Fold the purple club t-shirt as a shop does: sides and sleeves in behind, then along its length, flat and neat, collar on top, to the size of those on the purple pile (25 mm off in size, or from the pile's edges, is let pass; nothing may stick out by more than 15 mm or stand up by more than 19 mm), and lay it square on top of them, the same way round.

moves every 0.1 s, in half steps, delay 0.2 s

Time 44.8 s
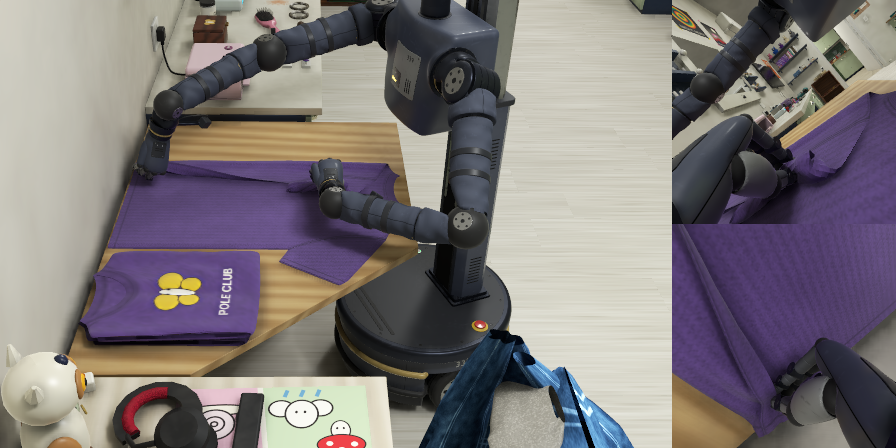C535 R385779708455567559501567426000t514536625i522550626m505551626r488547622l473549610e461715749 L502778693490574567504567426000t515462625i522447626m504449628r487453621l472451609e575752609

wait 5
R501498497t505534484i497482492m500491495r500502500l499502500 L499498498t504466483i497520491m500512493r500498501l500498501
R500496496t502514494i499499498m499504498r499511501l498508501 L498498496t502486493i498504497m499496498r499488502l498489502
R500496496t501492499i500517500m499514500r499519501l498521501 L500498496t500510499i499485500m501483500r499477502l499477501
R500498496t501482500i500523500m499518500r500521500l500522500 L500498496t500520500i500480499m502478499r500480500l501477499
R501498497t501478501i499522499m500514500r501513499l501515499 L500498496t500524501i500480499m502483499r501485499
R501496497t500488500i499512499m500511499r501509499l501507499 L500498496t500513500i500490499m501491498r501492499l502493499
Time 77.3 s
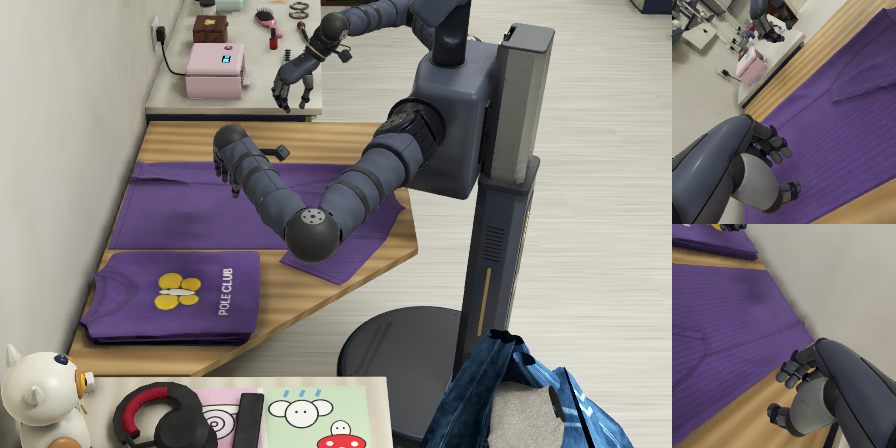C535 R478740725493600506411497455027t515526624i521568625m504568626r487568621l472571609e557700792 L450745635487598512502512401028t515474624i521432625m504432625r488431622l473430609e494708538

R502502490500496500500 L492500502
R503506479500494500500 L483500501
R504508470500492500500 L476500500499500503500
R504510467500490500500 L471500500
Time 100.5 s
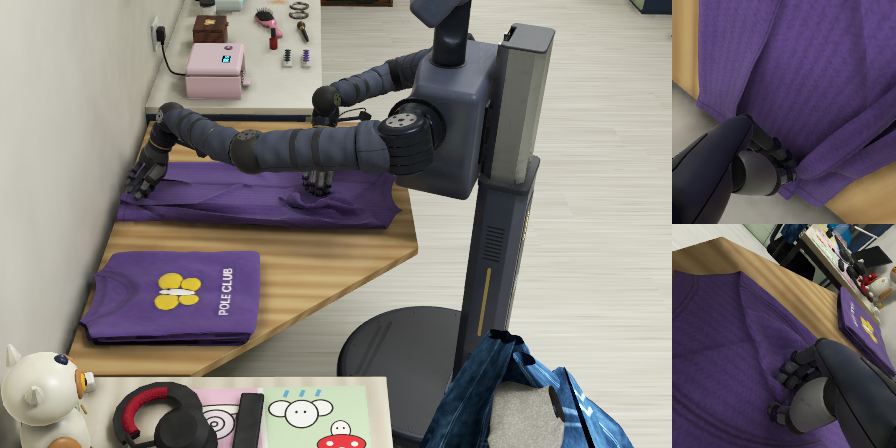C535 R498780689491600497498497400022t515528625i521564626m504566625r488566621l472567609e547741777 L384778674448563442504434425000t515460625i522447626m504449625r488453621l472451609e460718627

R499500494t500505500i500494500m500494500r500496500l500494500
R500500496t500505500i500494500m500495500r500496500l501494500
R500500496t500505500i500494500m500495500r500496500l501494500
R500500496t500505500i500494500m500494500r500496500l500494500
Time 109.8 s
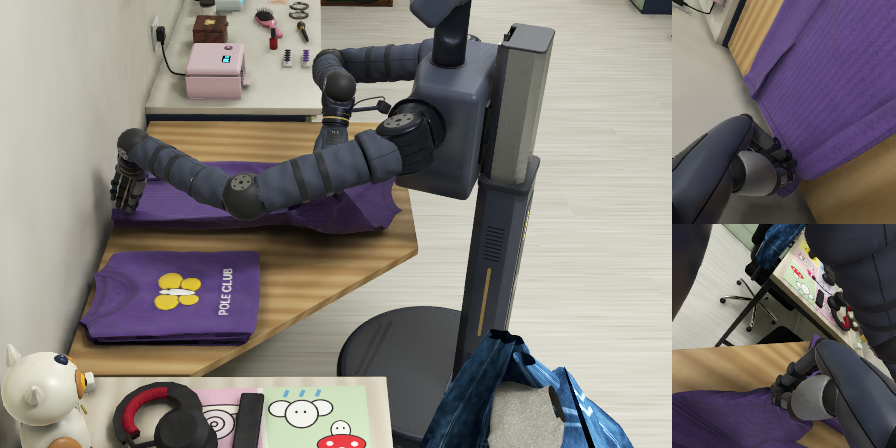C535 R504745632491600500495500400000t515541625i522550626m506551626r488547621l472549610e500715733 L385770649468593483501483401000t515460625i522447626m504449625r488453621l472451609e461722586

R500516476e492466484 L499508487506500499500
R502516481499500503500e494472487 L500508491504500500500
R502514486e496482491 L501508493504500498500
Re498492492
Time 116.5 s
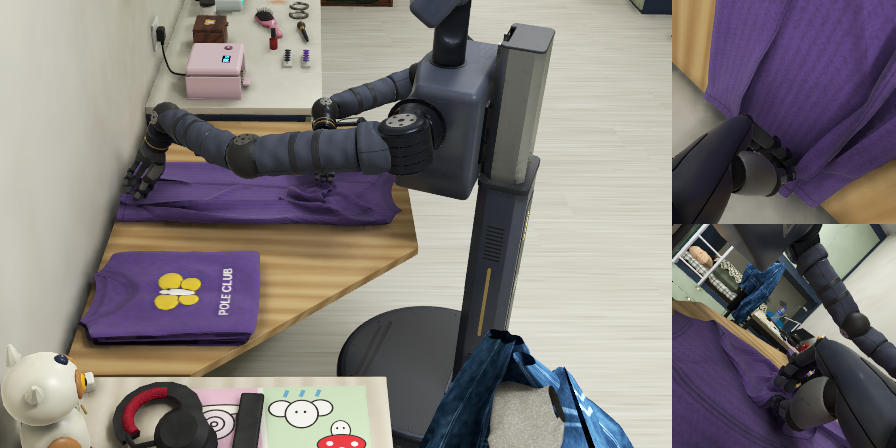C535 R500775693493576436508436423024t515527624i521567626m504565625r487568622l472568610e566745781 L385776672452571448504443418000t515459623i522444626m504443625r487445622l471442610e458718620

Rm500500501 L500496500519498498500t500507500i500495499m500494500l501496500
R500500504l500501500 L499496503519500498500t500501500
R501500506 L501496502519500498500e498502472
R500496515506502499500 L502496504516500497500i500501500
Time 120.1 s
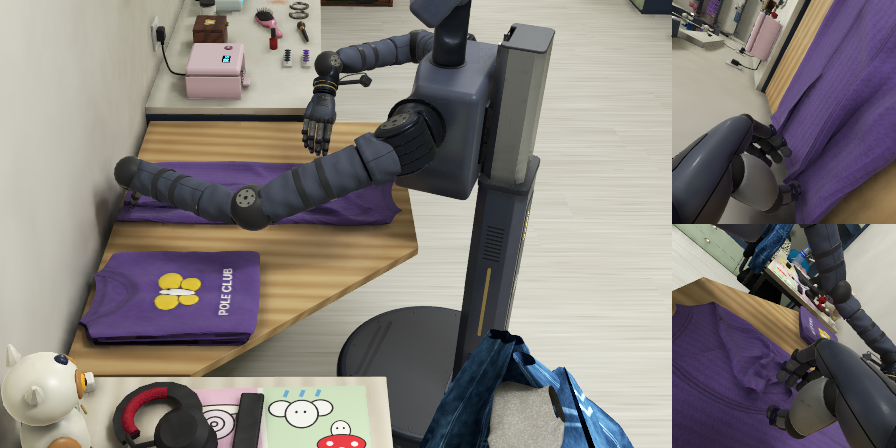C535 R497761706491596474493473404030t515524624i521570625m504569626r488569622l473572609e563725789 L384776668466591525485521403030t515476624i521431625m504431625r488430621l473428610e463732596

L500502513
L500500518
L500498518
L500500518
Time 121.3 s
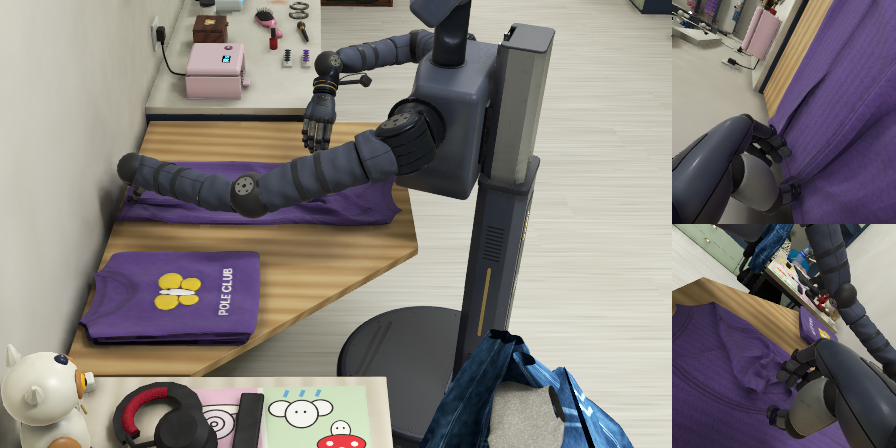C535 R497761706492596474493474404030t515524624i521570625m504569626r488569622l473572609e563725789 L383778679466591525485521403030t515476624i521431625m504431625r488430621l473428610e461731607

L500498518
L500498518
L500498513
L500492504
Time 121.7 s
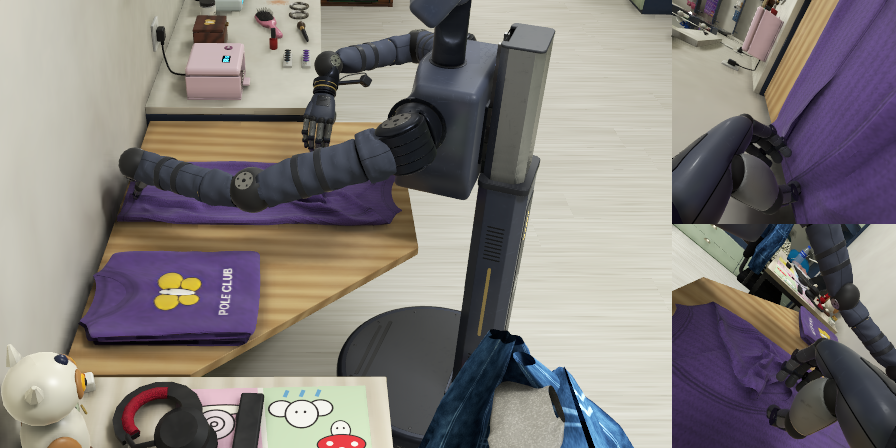C535 R497761706492596474493474404030t515524624i521570625m504569626r488569622l473572609e563725789 L383778683466591525485521403030t515476624i521431625m504431625r488430621l473428610e461730611

L499490494
L499490487
L499492487
L497498488
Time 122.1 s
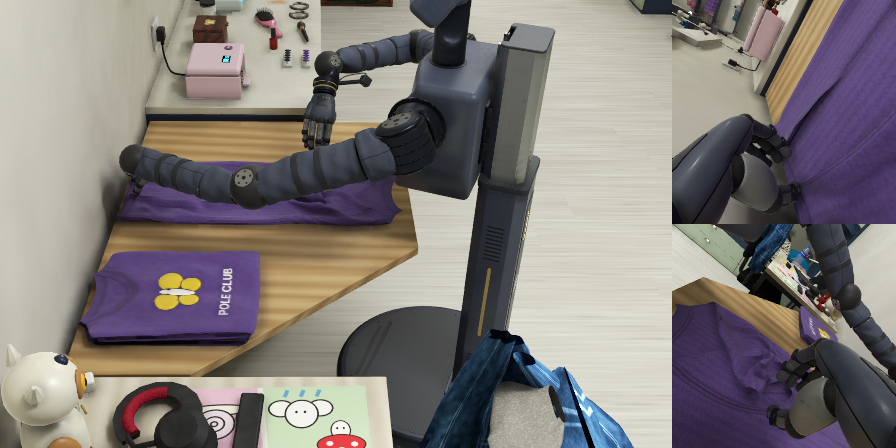C535 R497761706491596474493473404030t515524624i521570625m504569626r488569622l473572609e563725789 L383776683466591525485521403030t515476624i521431625m504431625r488430621l473428610e461730610

L498504490
L499512494
L498518496
L499520498
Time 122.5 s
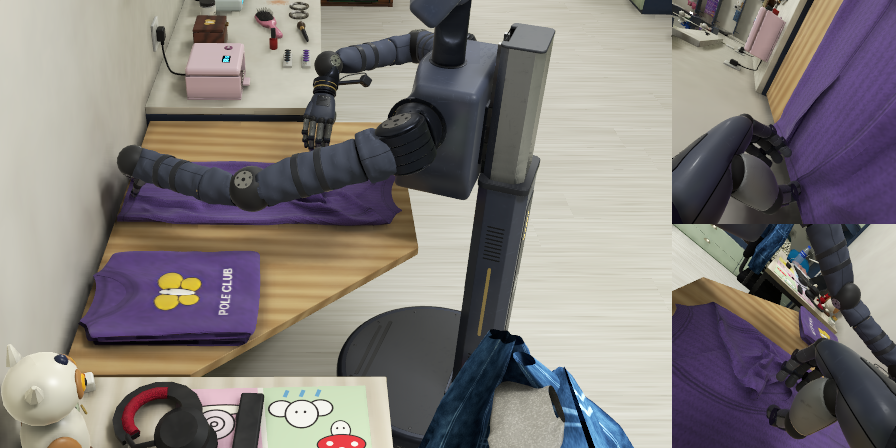C535 R497761706492596474493473404030t515524624i521570625m504569626r488569622l473572609e563725789 L383776681465590525485521403030t515476624i521431625m504431625r488430621l473428610e461730609

L499518498
hold
hold
hold
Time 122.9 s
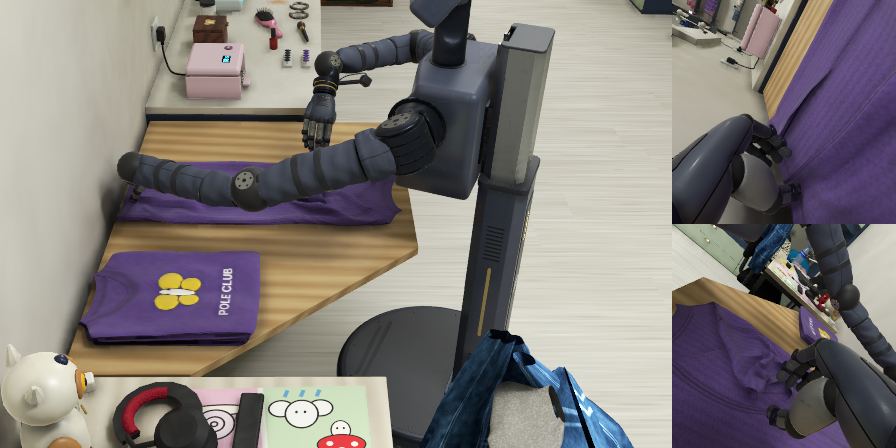C535 R497761706491596474493473404030t515524624i521570625m504569626r488569622l473572609e563725789 L382780681466590525485521403030t515475624i521431625m504431625r488430621l473428610e461731611

Lt501500500
L501490497
L503478496
L505468496
L506462493
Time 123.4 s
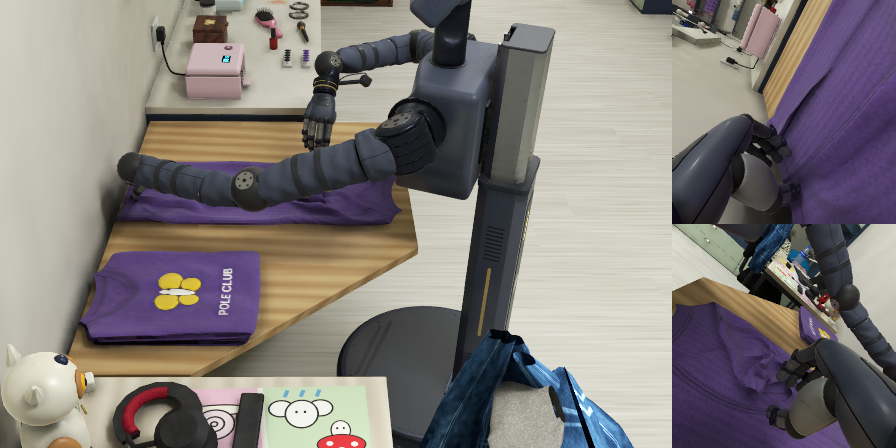C535 R497761706492596474493473404030t515524624i521570625m504569626r488569622l473572609e563725789 L382778680466591525485521403030t515475624i521431625m504431625r488430621l473428610e461731609

L506458493e495484471
L504458494
L505464496
L505472496
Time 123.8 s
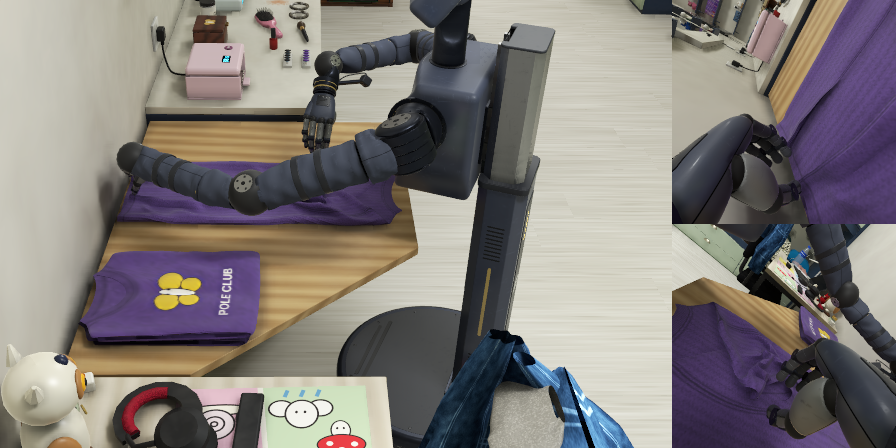C535 R497761706492596474493473404030t515524624i521570625m504569626r488569622l473572609e563725789 L384770679465590525485521403030t515475624i521431625m504431625r488430621l473428610e460728603

L501484497
hold
hold
hold
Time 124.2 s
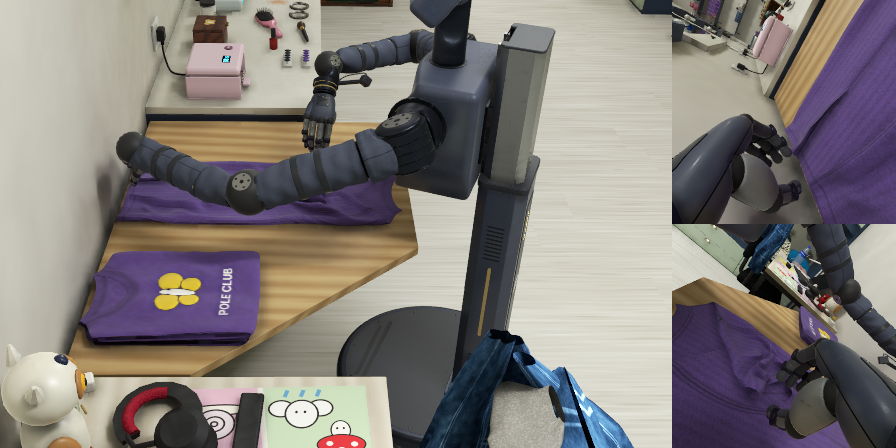C535 R497761706491596474493473404030t515524624i521570625m504569626r488569622l473572609e563725789 L384765678465591525485521403030t515475624i521431625m504431625r488430621l473428610e460727601

L501498506499498503500
L500498515497494504500
L502500523494492505500
L501502530493490508500
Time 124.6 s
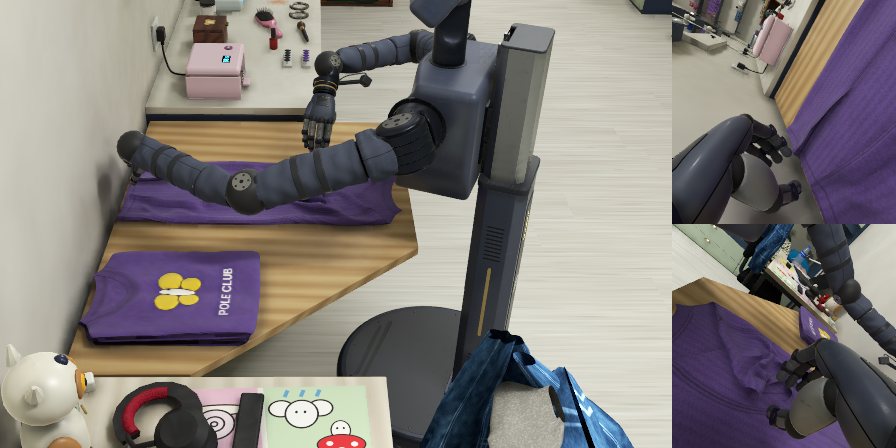C535 R497761706492596474493474404030t515524624i521570625m504569626r488569622l473572609e563725789 L384765680464590523487520403030t515475624i521431625m504431625r488430621l473428610e460727602

L500504533491488509500
L499506536489486510500
L498506538486484513500
L498510538486482513500
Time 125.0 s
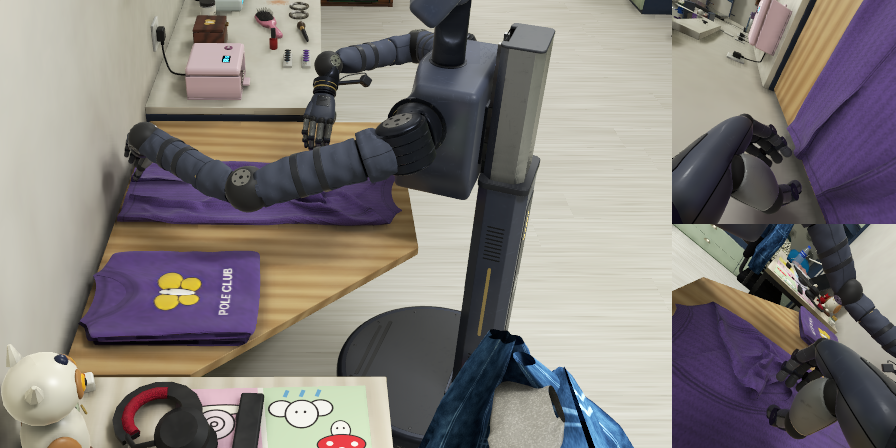C535 R497761706492596474493474404030t515524624i521570625m504569626r488569622l473572609e563725789 L384766686457589513494512401030t515475624i521431625m504431625r488430621l473428610e460726605

L499510536486482513500
L499514531484482514500
L498516523484480514500
L496516520488482512500
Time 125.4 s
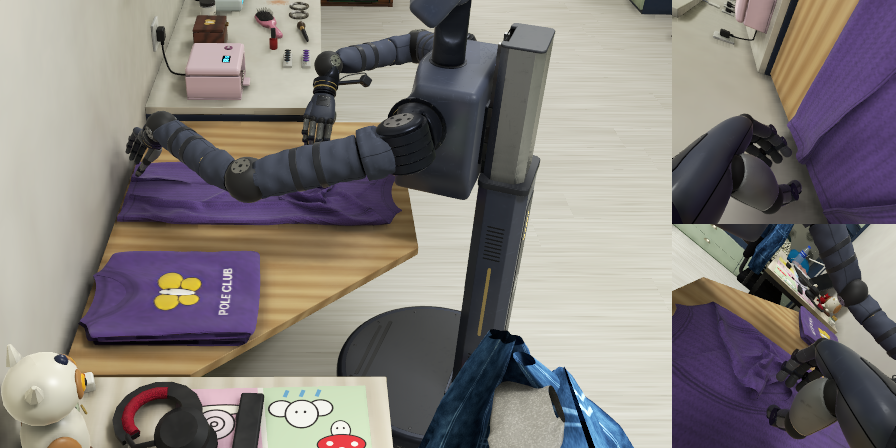C535 R497761706492596474493474404030t515524624i521570625m504569626r488569622l473572609e563725789 L383769694447585497507501400030t515475624i521431625m504431625r488430621l473428610e459724611

L495522513493490508500
L494530507
L495536503
L494536501
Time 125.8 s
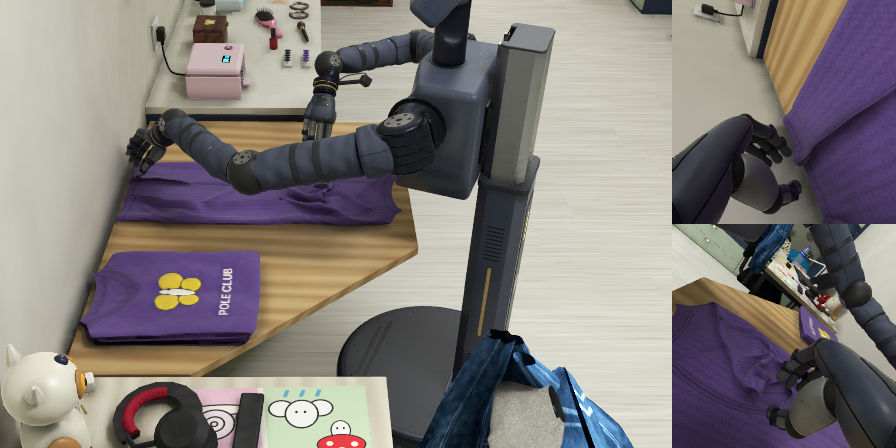C535 R497761706491596474493473404030t515524624i521570625m504569626r488569622l473572609e563725789 L382773696443581487516496401030t515475624i521431625m504431625r488430621l473428610e460725617

L496530502e503506512
L498522501
L497510499
L500504500
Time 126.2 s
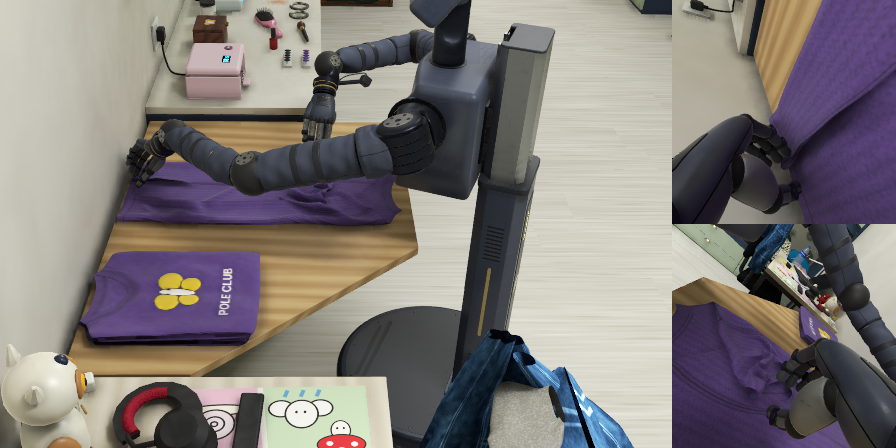C535 R497761706491596474493473404030t515524624i521570625m504569626r488569622l473572609e563725789 L380780697443581487516496401030t515475624i521431625m504431625r488430621l473428610e461727619

Li500500501
L500498500
L502484499
L505468496i500499500
L508456494
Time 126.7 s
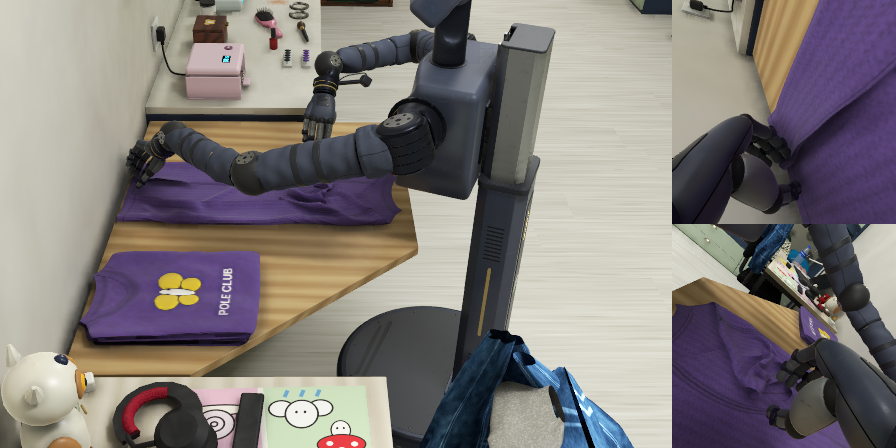C535 R497761706492596474493473404030t515524624i521570625m504569626r488569622l473572609e563725789 L381779697443581487516496401030t515475624i521431626m504431625r488430621l473428610e461727619

L510454493
L512460492500502500500
L515470491500504496500
L522476485500506491500
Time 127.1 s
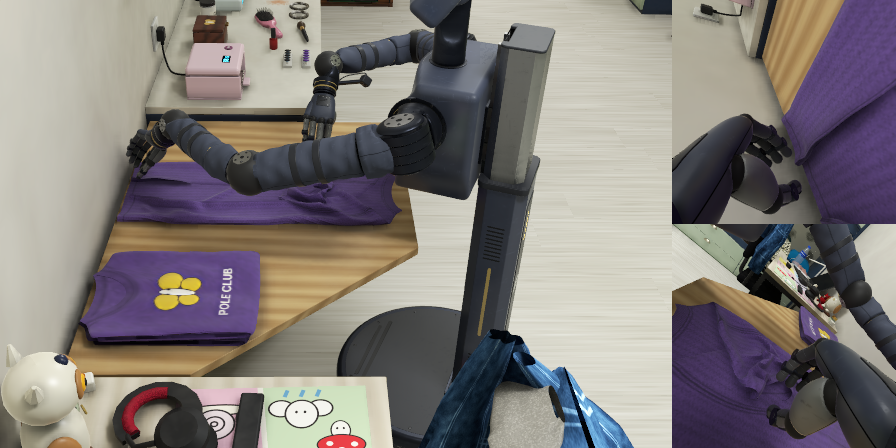C535 R497761706491596474493473404030t515524624i521570625m504569626r488569622l473572609e563725789 L383770695443581488515496401030t515475624i521431626m504431625r488430621l473428610e459723614

L526478481500506491500
L533478476500508491500
Rt500496500i500504500m500505500r500505500l500505500 L540478472499510489500
R501500497500502500500t500489500i500511500m500512500r500511500l500511500 L547480467499510487500e500484447
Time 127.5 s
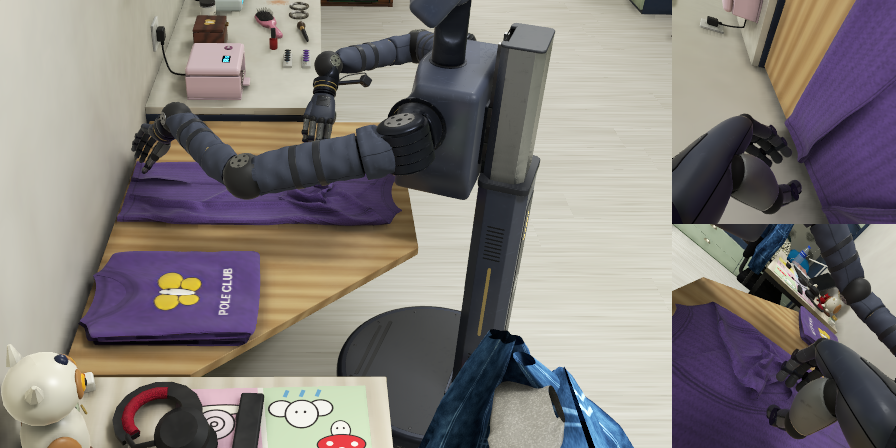C535 R497761706492596474493473404030t515524624i521570625m504569626r488569622l473572609e563725789 L389765691447584491510495401030t515475624i521431626m504431625r488430621l473428610e458722606

R499502494502504499500r500511500 L553480462499508487500e503488441
R498502492502508499500 L562480458499508487500e508494437
R498502492503510501500l500502500 L569484454500510487500e511494433
R498502492504512500500 L572484451500512487500
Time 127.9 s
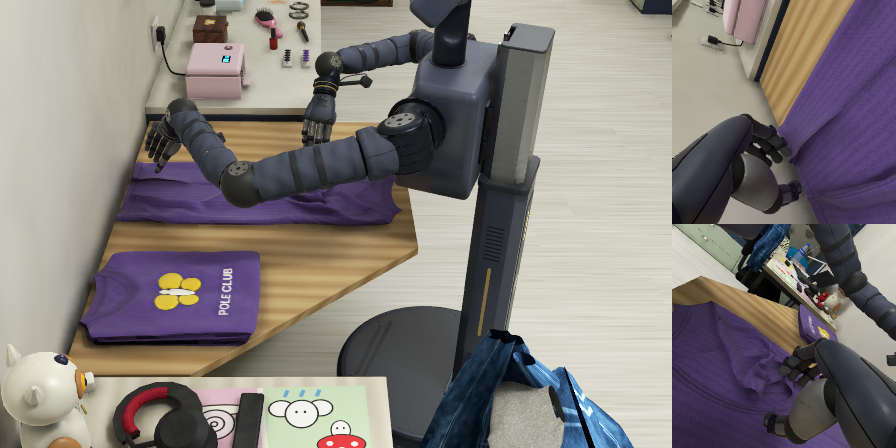C535 R497761705491596475489474404052t515514624i521580625m504581626r488581622l473582609e562725789 L401761684454589493503494400030t515475624i521431626m504431625r488430621l473428610e459720594

R499502489506514499500 L576486451500512485500
R499504487506514499500 L579488452500510485500
R498504486504516500500 L583490450498510486500
R498504486504518500500 L584492454498510486500
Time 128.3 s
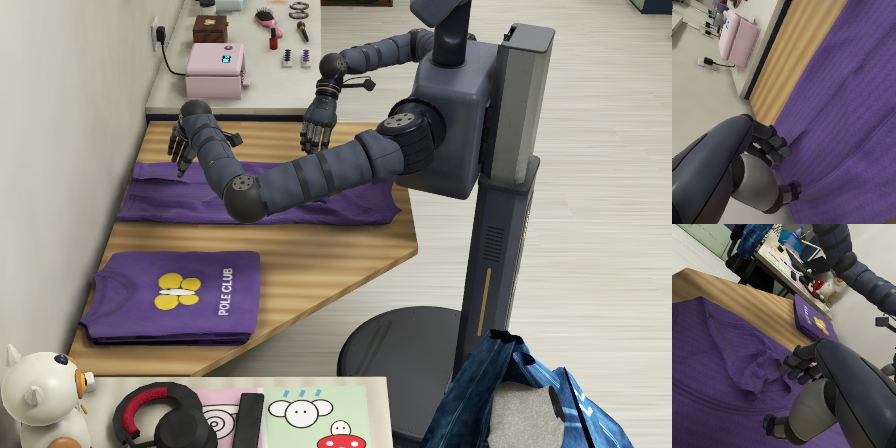C535 R497762703489597480480478404053t515513624i521580625m504581626r488581622l472583609e562725789 L417758673462593497494494400030t515475624i521431626m504431625r488430621l473428610e463719579

R500504485504518500500 L583492459500512485500
R497504484506520499500 L581494465500512485500
R497504484506520499500 L579498470500510485500
R496504482506520499500 L574502474498510486500e518490467
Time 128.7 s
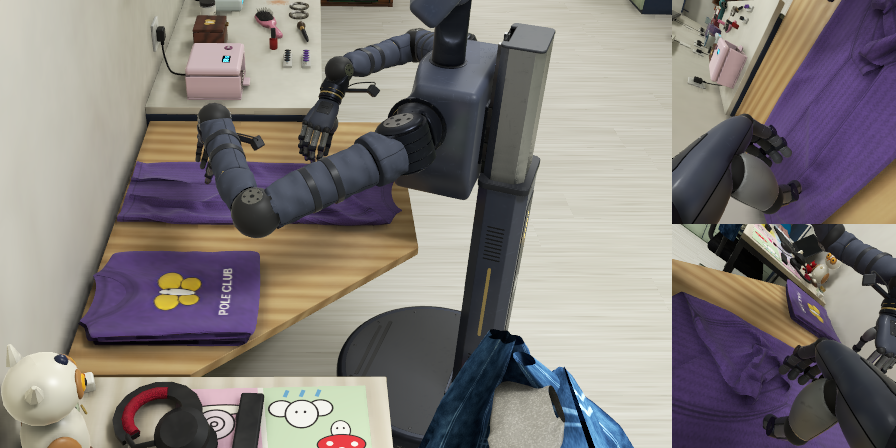C535 R496763700487598485466482408053t515513624i521580625m504581626r488581622l472583609e561725789 L435756664471596499484495401030t515475624i521431626m504431625r488430621l473428610e468718567

R496506482506522499500 L572504480498508486500
R497506484506522499500 L571506482499508487500
R497506484508522498500 L571508482499508489500
R496504482509520500500 L569510483499506489500
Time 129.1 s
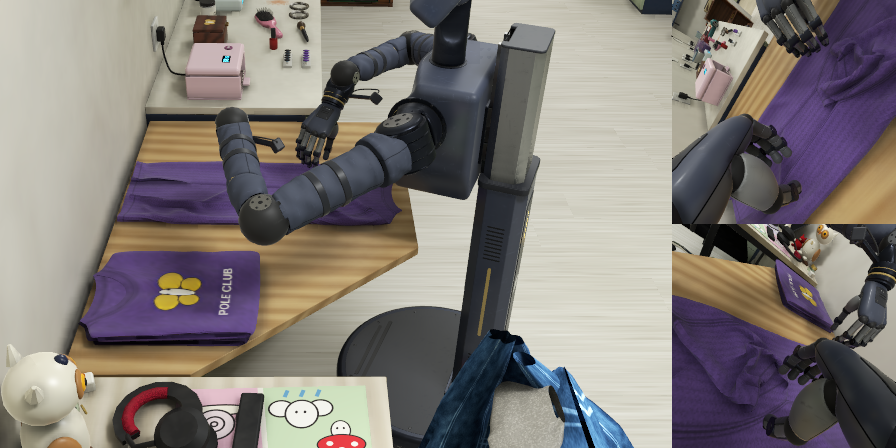C535 R495764697486599492452486413053t515513624i521580625m504581626r488581622l472583609e557727787 L452757659480598500477495403030t515475624i521431626m504431625r488430621l473428610e472717560

R498504481507520501500 L566512485499506489500
R497504484506520499500e471512485 L565514487499508489500
R497504484506520499500 L564516490499506489500
R498504486506518499500 L559516490499506489500
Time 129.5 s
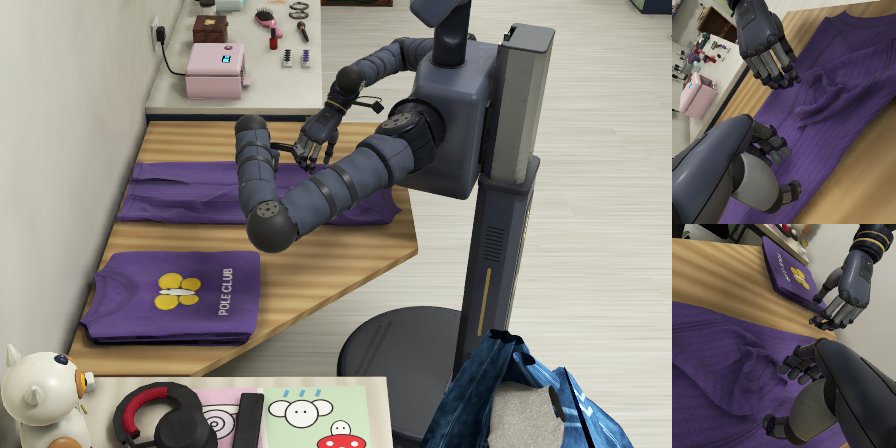C535 R494765693486599500439491421053t515513624i521580625m504581626r488581622l472583609e550730784 L467759656487599500472497404030t515475624i521431626m504431625r488430621l473428610e476717556

R498506486504516500500 L558516491498506492500
R497504488504514500500 L554516493499506494500
R498504490504514500500 L550518494501504493500
R498502490504512500500 L547516496500504491500
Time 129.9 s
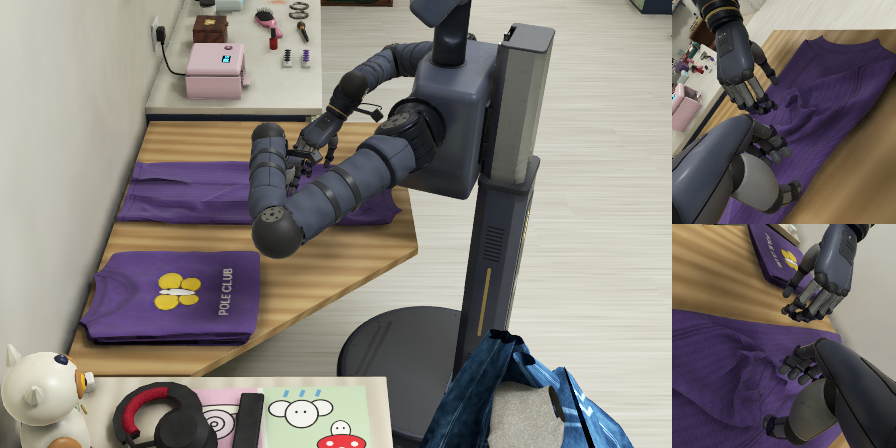C535 R493766690487599505429494429053t515513624i521580625m504581626r488581622l472583609e544733780 L480763654493600500468498405030t515475624i521431626m504431625r488430621l473428610e478718553

R498502490504510500500 L545516497498504492500
R498500492502508499500 L541516498499504494500
R499500494502508499500 L535514499500504496500
L522506499
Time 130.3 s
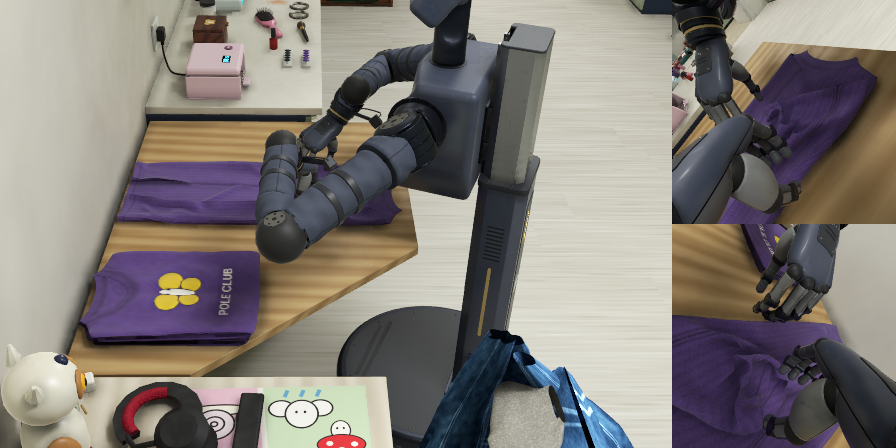C535 R493767689487599509424496435053t515513624i521580625m504581626r488581622l472583609e540736776 L489767653499600500465500406030t515475624i521431626m504431625r488430621l473428610e480720552

L506502499
hold
hold
L500504500
R500500500 L500508500
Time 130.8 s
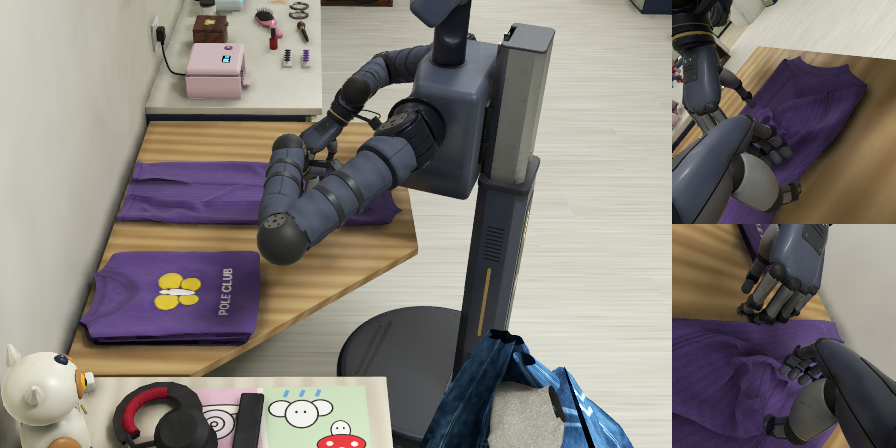C535 R493767688488599510423497437053t515513624i521580625m504581626r488581622l472583609e539736775 L492767653500600500464500407030t515475624i521431626m504431625r488430621l473428610e480721552

L502512499
R500502500 L502516499
R500504500 L500520500
R500506500 L500524500e500502500
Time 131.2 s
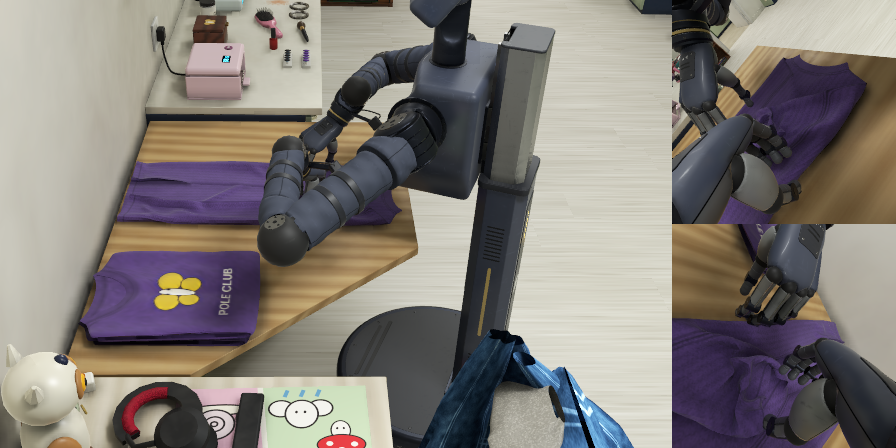C535 R493767688488599510423497437053t515513624i521580625m504581626r488581622l472583609e539736775 L492770653500600500464500407030t515475624i521431626m504431625r488430621l473428610e480722552

R502510499500498500500 L501526497
R503516501500496500500 L501526497
R503520501 L502526499
R502524499500496500500 L502524499
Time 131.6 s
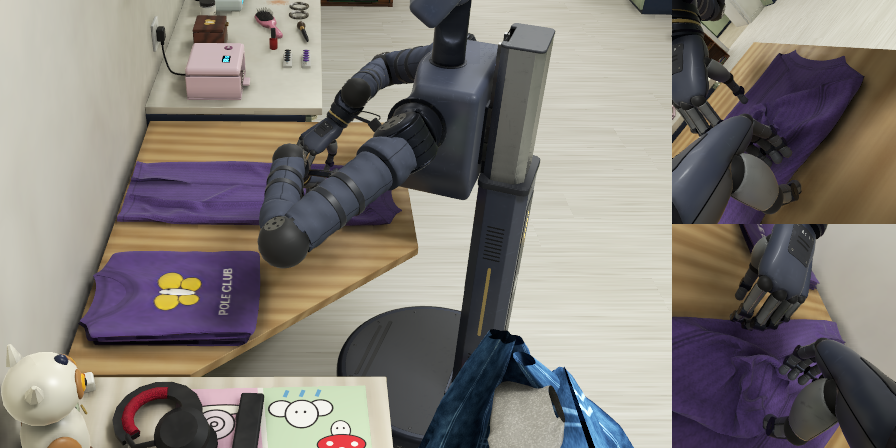C535 R493768688488599510423497436053t515513624i521580625m504581626r488581622l472583609e540737776 L492775652500600500464500407030t515475624i521431626m504431625r488430621l473428610e481723552

R502524499 L501522497
R502524499500496500500 L501520497
R503526501500496500500 L500514500
R503524501500496500500 L500510500
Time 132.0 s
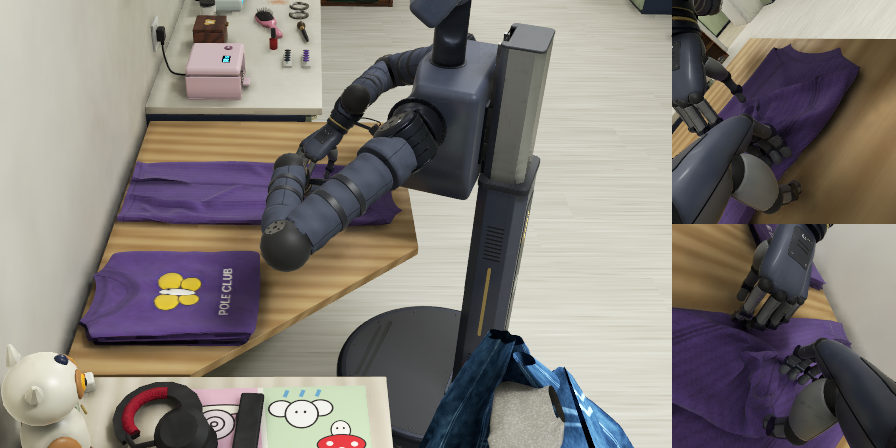C535 R493773688487599509425497434053t515513624i521580625m504581626r488581622l472583609e543739776 L493780652500600500464500407030t515475624i521431625m504431625r488430621l473428610e482725552

R502520499
R500518500500498500500
R500514500
R500508500500498500500 Lm500498501
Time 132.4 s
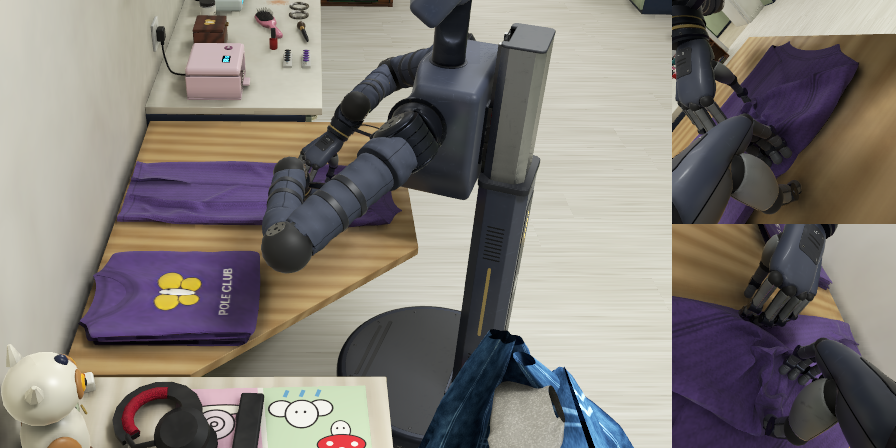C535 R494778688487599509426497432053t515513624i521580625m504581626r488581622l472583609e545741776 L493781652500600501464501407029t515475624i521432625m504432625r488430621l473428610e482725552

hold
hold
Li500498500
R500502500t500499501 Lm500497502
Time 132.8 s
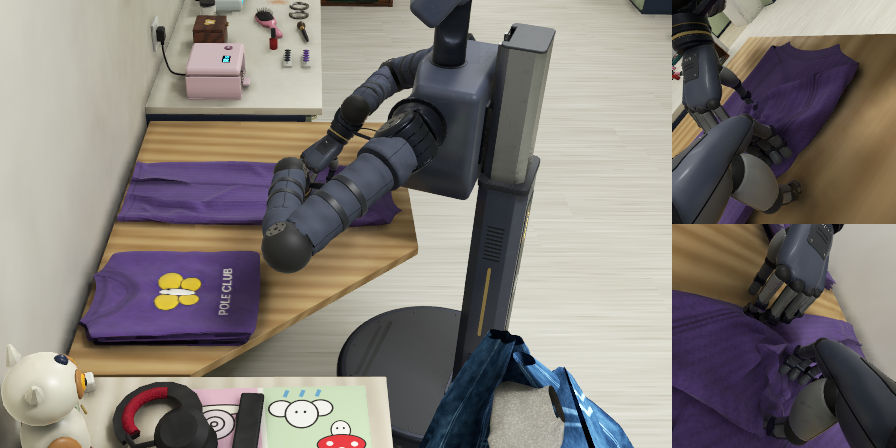C535 R494780688487599509427497431053t515513625i521580625m504581626r488581622l472583609e545741776 L493781652500600501464501407029t515475624i521432625m504432625r488430621l473428610e482725552

R500504500 L500508500
Li501498501
hold
R499504503 Lm499496502
R501504506500504500500 L501508497
R501504511500506500500t500497500i500502500m500502500r500502500l500502500 Li500497501m499495502
R501504511500508500500
R501504513500508500500t500493499i500504500m500503500r500504500l500504500
R502504514500508500500t500493499l500502500e510496507 Lm500495502
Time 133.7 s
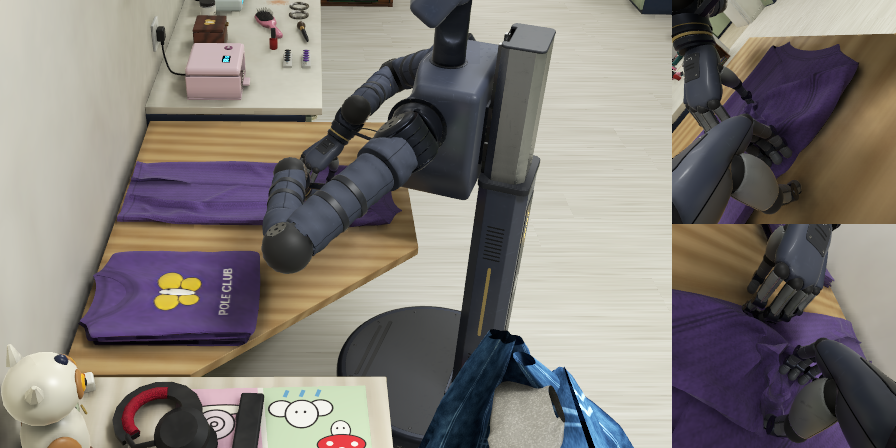C535 R494780689487599510425497434054t515513625i521581625m504582626r488582622l472585609e546742776 L493781652500600501464501407029t515475624i521431625m504432625r488430621l473428610e482725552

R500502515500510500500t500490499i500504500m500504500r500504500l501501501
R500502515500510500500 Lm500495502
R502502514500510500500t500493500i500504500m500504500r500503500l500503499 Li500497500
R502500514500510500500i500504500m500502500
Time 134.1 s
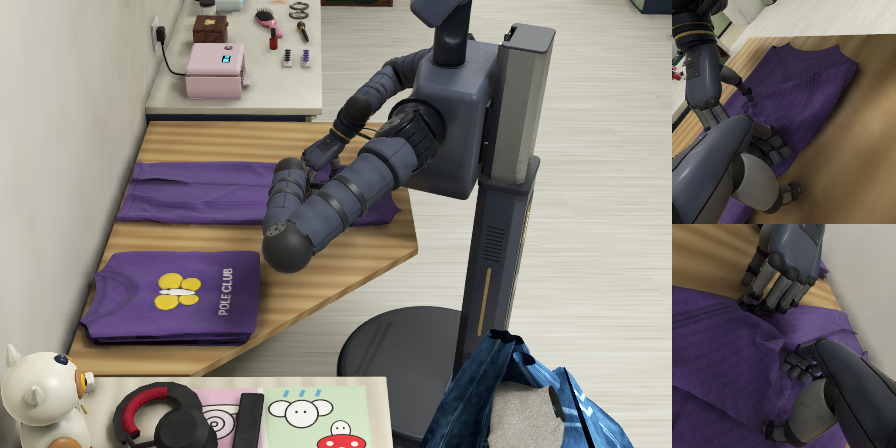C535 R495780692488599510421497439066t515505624i521586625m504586626r488587622l473588609e548742777 L493781652500600501464501407029t515475624i521431625m504431625r488430621l473428610e482725551

R501500513500510500500t500496500i500506500m500503500r500504500l499505498 Lm500494502
R501502513500508500500t500500501 Li501497501
R501502513500508500500t500500501i500505500m500504500r500504500l499507498
R501500511502508499500i499504500
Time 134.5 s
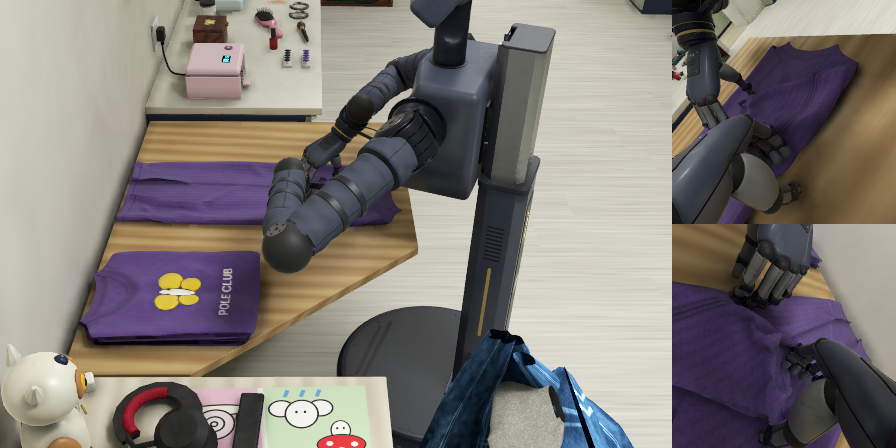C535 R495780695489599511417497445076t515500624i521592625m504590626r488590622l473588609e550742778 L493781652500600501464501407029t515475624i521431625m504431625r488430621l473428610e482725551

R501500511502508499500
R501500511500508500500t500499500m500500499r500499500l500502499 Li500497501
R500500509t500508501i500494501m500497500r500496500l500498501
Rt501519500i500488501m500494500
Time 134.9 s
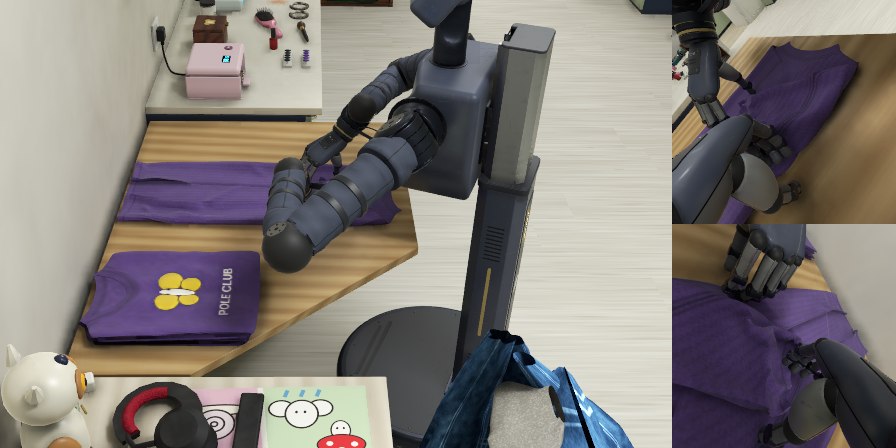C535 R496780697490599512414497450080t515500625i521597625m504593625r488593622l472593608e552742778 L493781652500600501464501407030t515475624i521431625m504431625r488430621l473428610e482725551

Rt501527499i500485501m500493500
Rt501518498i500489500m500494499r500497500l500498500
R500502500t500509498i500490499m500491500r500491500l500492500
Ri500491499m500489500r500486500l500487500
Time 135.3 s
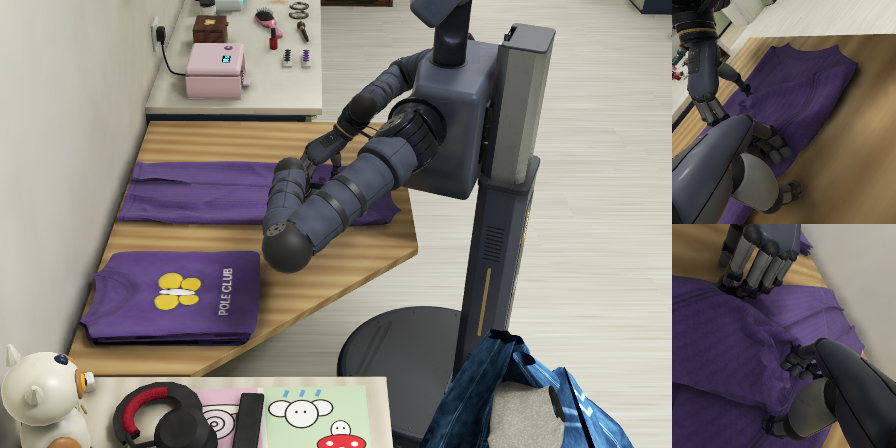C535 R496780698490599512413497451049t516521625i521585626m504586625r488589622l472591609e552742779 L493781652500600501464501407030t515475624i521431626m504431625r488430621l473428610e482725551

Rt499499500m500491500r500487500l500488500
Rt499498500i500495499m500493500r500490500l500491500
Ri500496499r500493500l500494500
Rt500498500m500497500r500495500l500495500 Li500497500
